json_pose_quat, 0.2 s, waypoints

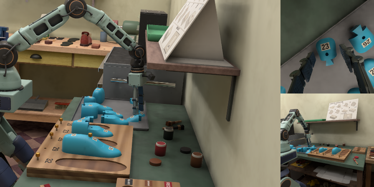R 618 171 35, 10 -4 -99, -34 -94 0, 62. Base. Camera 593 -1533 573, 2 97 -26, 100 0 8
{"arm": {"position": [0.618, 0.171, 0.035], "rotation": [0.010, 0.983, -0.173, 0.053], "gripper": 0.062}, "base": [0.000, 0.000, 0.000]}

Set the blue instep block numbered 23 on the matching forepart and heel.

{"arm": {"position": [0.618, 0.171, 0.030], "rotation": [0.010, 0.983, -0.173, 0.054]}}
